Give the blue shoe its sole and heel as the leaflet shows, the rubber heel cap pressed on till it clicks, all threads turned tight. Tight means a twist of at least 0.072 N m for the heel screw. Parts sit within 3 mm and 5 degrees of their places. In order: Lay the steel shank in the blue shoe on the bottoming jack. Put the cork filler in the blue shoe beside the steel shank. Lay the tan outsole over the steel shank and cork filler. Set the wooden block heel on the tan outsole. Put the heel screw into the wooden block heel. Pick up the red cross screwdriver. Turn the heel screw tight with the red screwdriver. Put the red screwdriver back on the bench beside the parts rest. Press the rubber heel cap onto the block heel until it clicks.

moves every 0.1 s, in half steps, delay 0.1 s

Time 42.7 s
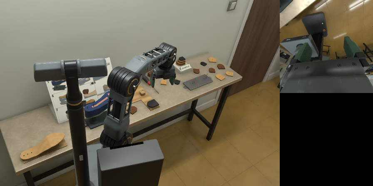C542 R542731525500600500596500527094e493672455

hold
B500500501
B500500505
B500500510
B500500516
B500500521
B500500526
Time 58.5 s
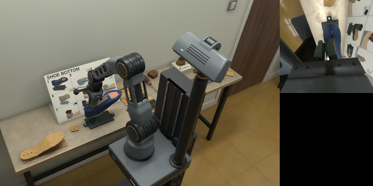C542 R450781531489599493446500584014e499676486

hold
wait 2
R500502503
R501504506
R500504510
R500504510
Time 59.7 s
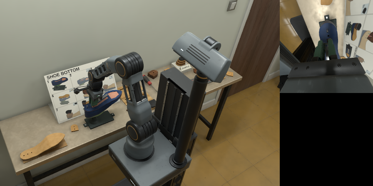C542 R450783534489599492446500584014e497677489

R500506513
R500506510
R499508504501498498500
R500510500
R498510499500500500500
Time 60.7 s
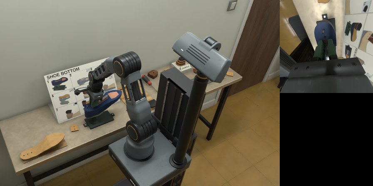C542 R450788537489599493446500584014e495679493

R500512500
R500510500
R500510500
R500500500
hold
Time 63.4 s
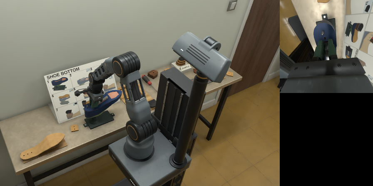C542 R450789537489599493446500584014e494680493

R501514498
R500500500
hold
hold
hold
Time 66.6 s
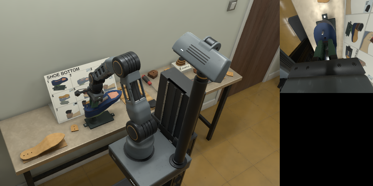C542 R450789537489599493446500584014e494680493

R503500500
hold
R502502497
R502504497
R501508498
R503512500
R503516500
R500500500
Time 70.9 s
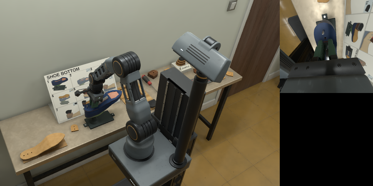C542 R450789536489599493446500584014e495680493

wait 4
R500500500
R500498503
R499498504
R497498508
R494498508
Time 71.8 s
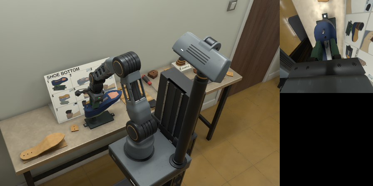C542 R451789537489599493446500584026e495680493

hold
hold
hold
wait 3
R500502500
R498502499
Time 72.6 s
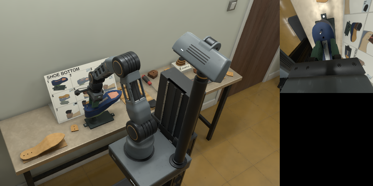C542 R450789538489599493446500584026e494680494

R497502500
R498500503
hold
hold
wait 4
R500490500500500500534
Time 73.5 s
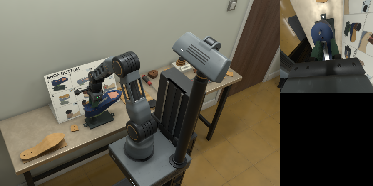C542 R450789538489599493446500584026e494680494

R503472502
R510440507
R520414513501500498500
R536400525
R550402541502500497500
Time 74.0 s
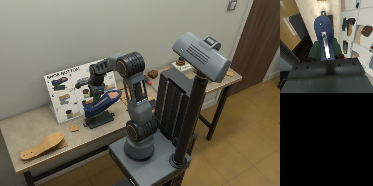C542 R454773541489599494446500584044e501676487

R565422560501500496500
R576446576501500496500
R579478591501500496500
R579502598502500494500
R575524603504500495500
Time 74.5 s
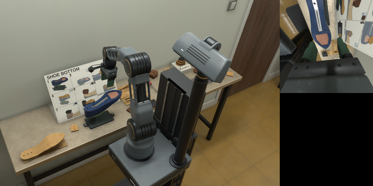C542 R472761561493600495446500584060e506676491

R569538604504500495500
R562552603504500495500
R554562600505500494500
R548574595505500494500
R543584588504500495500
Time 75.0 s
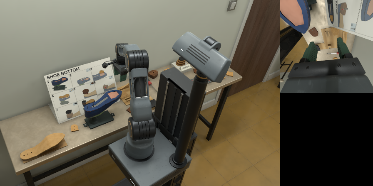C542 R486772584496600497446500584060e506684508

R538596579502500497500
R529606568502500497500
R519614550505500496500
R513612535
R507592520
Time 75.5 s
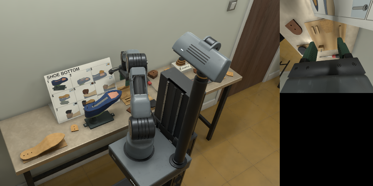C542 R494798601499600499446500584060e506702528

R504568508501500498500
R499536502
R498514499
hold
hold
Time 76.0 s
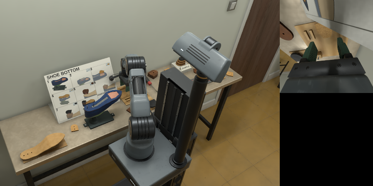C542 R495809602500600500446500584060e506710533

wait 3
R494522495
R489542491500498500500
R489554491
R495546496
R498530499
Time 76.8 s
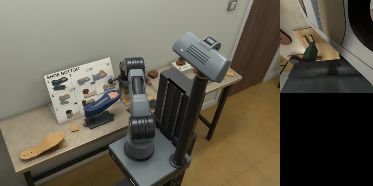C542 R493816601500600500445500584060e504714535

R500510500502500501500
R500500500
hold
hold
hold
hold
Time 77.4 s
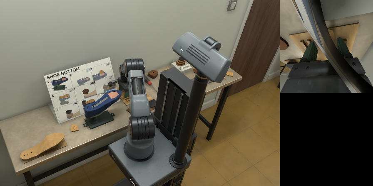C542 R493820601500600500445500584060e504716536

hold
R500502500
R500504500
R500508500
R500510500
R500510500
R500510500
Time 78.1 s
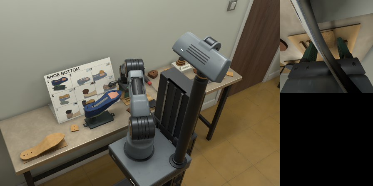C542 R493822601500600500445500584060e504717537

R500510500
R500510500
R500506500
R500500500
hold
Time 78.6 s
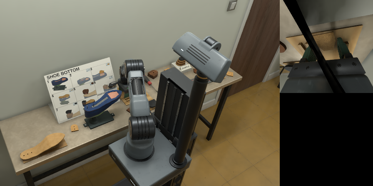C542 R493824601500600500445500584060e504718537

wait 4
R500500500500500500460
R500500500498500499460
R500500500500500500460
R500500500500500500460
R500500500500500500490
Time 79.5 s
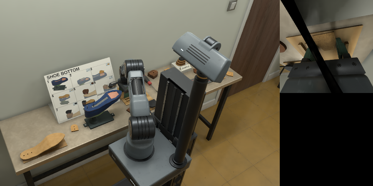C542 R493824601500600500445500584054e504718537

R500500500500500500490
R498500499500500500490
hold
R500500500
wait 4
R500484500
R503464500
R519432495
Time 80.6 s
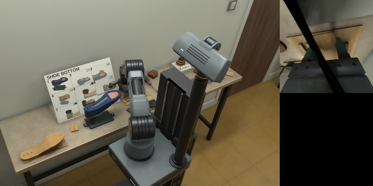C542 R493821601500600500445500584053e504716536

R541408486
R557392475500502500500
R561390463
R552388449498502499500
R536388437498502499500
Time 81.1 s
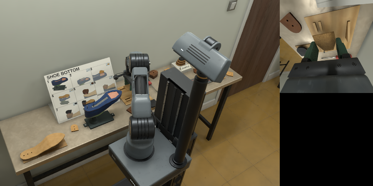C542 R503800597500600501446499584053e510700527

R508392423
R485400415498502499500
R457414409497502500500
R435428407497502500500
R415446410
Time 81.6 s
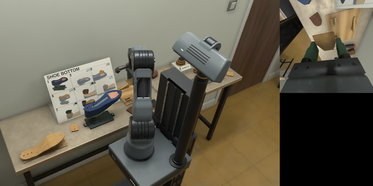C542 R502771575500600500447500585053e511679498

R404466411
R402500420499502502500
R410528433
R436548458
R467550480
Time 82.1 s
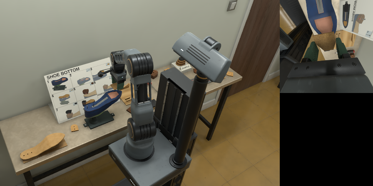C542 R479769555500600500448500586053e507675488

R489534494
R497514498
hold
hold
hold
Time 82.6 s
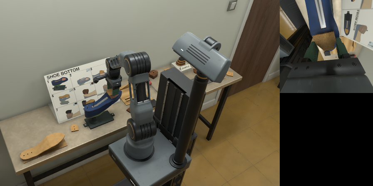C542 R477775554500600500449500586053e506676490

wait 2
R506508505
R513516510
R514522511
R510522507
R506514502
hold
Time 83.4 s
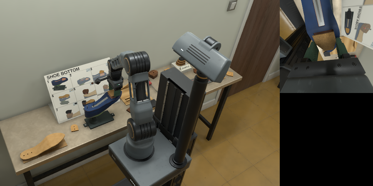C542 R479779555500600500449500586053e506677493

hold
hold
hold
R500504500
R500508500
R500510500
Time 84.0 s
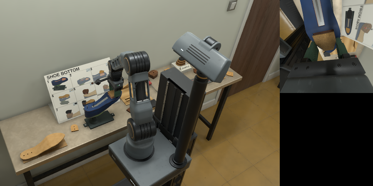C542 R479780556500600500449500586053e505677493

R500508500501498498500
R500508500
R498510499500500500500
R500510500
R500500500
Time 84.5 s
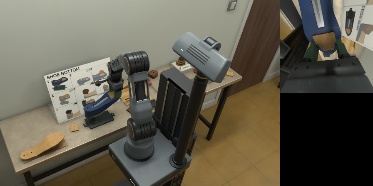C542 R479781556500600500448500585053e505678494

hold
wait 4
R500500500500500500513
hold
hold
hold
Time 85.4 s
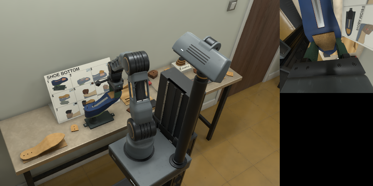C542 R479781556500600500448500585053e505678494

hold
hold
hold
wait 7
R498488499500500500513
R496476495500502500500
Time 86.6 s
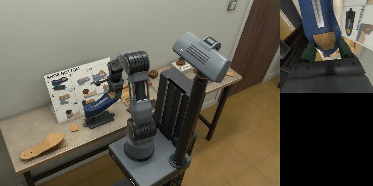C542 R479781556500600500448500585066e505678494

R479464479500514500500
R457460457500530500500
R430470434500544500500
R413486416500554500500
R403500410500564500500
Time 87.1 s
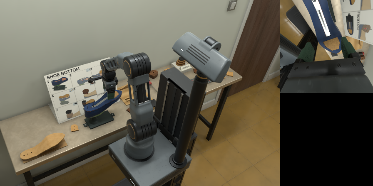C542 R466773543501600500475500597079e505675484

R401506409499572502500
R401512409499580502500
R400516410499586502500
R400518413500590503500
R402520417500594503500
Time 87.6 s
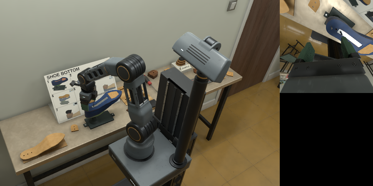C542 R441776520501600501545499589079e497675480

R405522420499598502500
R406524423499598502500
R407526424499598502500
R406526425499596502500
R402530425499596502500
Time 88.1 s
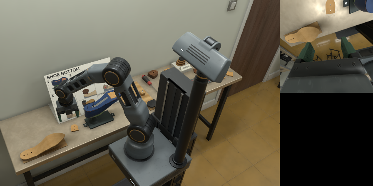C542 R417782500501600500597499523079e481681478

R398534422500596503500
R396538422500592503500
R394540424500584503500
R393544426499576502500
R395550430499570502500
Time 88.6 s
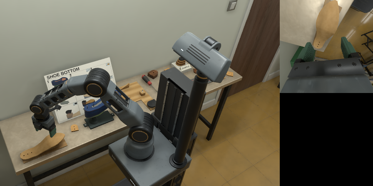C542 R390791480501600501585499448079e461695472

R399560435500562503500
R409566445500554503500
R438566463499540502500
R466556482499526502500
R486534495
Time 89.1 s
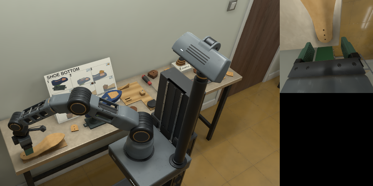C542 R372807468501600500556499417079e446716467

R496512499500504503500
R499502502
hold
hold
hold
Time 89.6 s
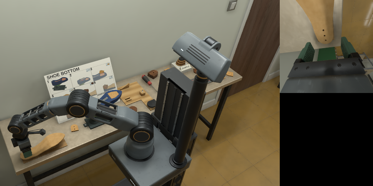C542 R371808468500600500555500416079e446717467

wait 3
R505514506
R510530513
R511548516
R507554513
R504546508
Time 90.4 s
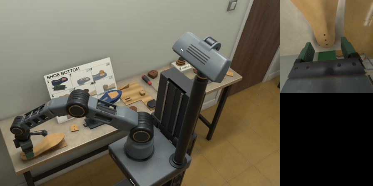C542 R373816470500600500555500416079e444720468

R500532503
R500514500
hold
hold
hold
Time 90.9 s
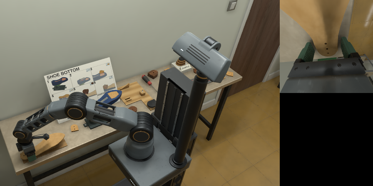C542 R373821471500600500555500416079e443722468

hold
R500500500500500500460
R500500500500500500460
R500500500500500500460
hold
R500500500500500500460
R500500500500500500460
R500500500500500500490
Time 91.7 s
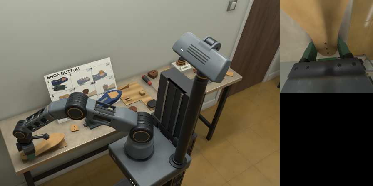C542 R373821471500600500555500416060e443722468

R500500500500500500490
R500500500500500500490
R500500500500500500490
R500500500500500500490
R500500500500500500490
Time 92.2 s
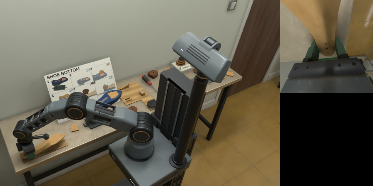C542 R373821471500600500555500416046e443722468

R500500500500500500490
R500498500500500500490
R500498500500500500490
R500500500500502500490
R500500500500502500490
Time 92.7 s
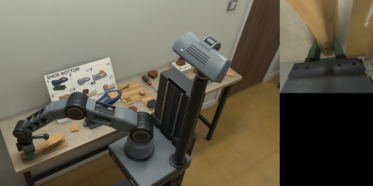C542 R373821471500600500554500416039e443722468

R500500500500500500490
R500488500500498500490
R500470500500500500490
R507442500500500500490
R518414503
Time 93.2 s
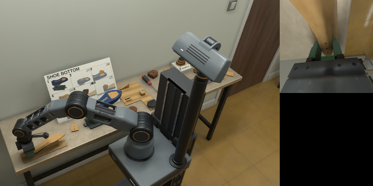C542 R374815471500600500554500416034e445718468

R537398511499500502500
R560400521
R580412531497500500500
R590424541497500500500
R596436549499500502500
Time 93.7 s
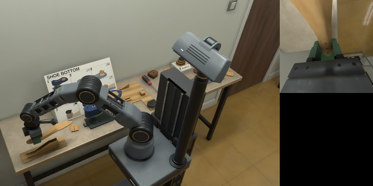C542 R387793476498600499554500416033e457699470

R600446557499500502500
R602454561497500500500
R601460565496500502500
R599466568
R598470573499500502500
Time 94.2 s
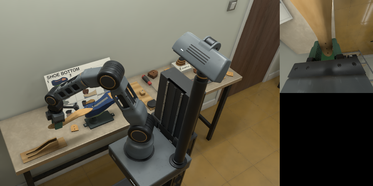C542 R412780491494600496554500416033e480681475

R597474574499500502500
R597478577499500502500
R596484581499502502500
R594488585499500502500
R589498584
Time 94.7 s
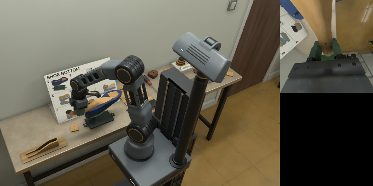C542 R439774513491599494554500416033e501674477

R585508580500500500500
R568520565
R541532542
R517530521
R504518508
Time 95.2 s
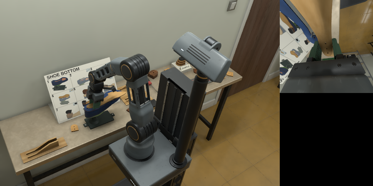C542 R453779526491599493554499416033e503674482

R503504502500500500500
hold
hold
hold
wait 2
R485504519
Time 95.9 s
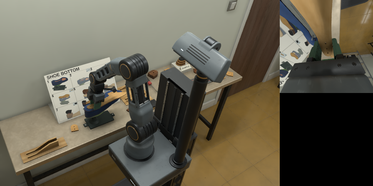C542 R454780526491599493554499416033e502675482

R472510536500498500500
R467516543
R475518536503498500500
R487512520
R494504508502500501500
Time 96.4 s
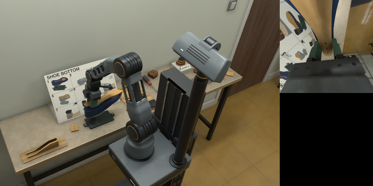C542 R448783535491599494555500417033e496678489

hold
hold
hold
R501504498
R501508498
R500510500
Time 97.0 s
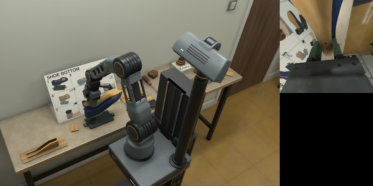C542 R448784535490599494555500417033e495678490

R500508500
R500500500
hold
hold
hold
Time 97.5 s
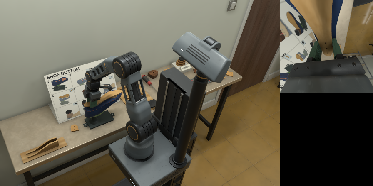C542 R448785535490599494555500417033e495678490

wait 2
R500500500500500500540
R500500500500500500540
R500500500500500500540
R500500500500500500540
R500500500500500500532
hold
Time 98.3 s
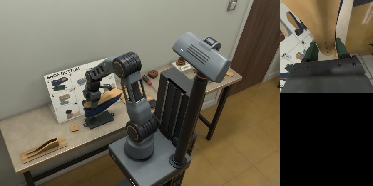C542 R448785535490599494555500417062e495678490

hold
hold
hold
hold
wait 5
R502482501
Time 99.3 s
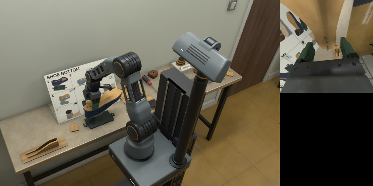C542 R448785535490599494555500417076e495678490

R503462502
R503438502
R503428500
R503434500
R502452501
